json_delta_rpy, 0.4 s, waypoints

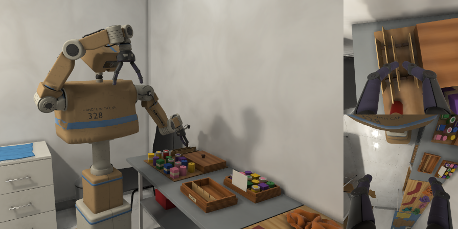R 238 58 649, 14 0 -99, 0 100 0, 126, tips 0 -74 146, 0 74 147. L -131 752 98, 8 39 -92, 98 -19 0, 7, tips 0 12 146, 0 -12 147. Base. Camera 1473 -618 781, -78 59 -21, 61 80 1

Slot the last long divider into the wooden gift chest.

{"right": {"position": {"x": -0.5, "y": 0.1, "z": 0.1}}, "left": {"position": {"x": -39.9, "y": 7.0, "z": -20.3}, "rotation": {"roll": 0.1, "pitch": 0.3, "yaw": 5.8}, "thumb": {"thumb_x": 0.0, "thumb_y": -0.4, "thumb_z": -0.4}, "index": {"index_x": 0.0, "index_y": -0.2, "index_z": 0.1}}, "base": {"forward": -0.1, "left": 0.1, "turn_left": 0.0}}
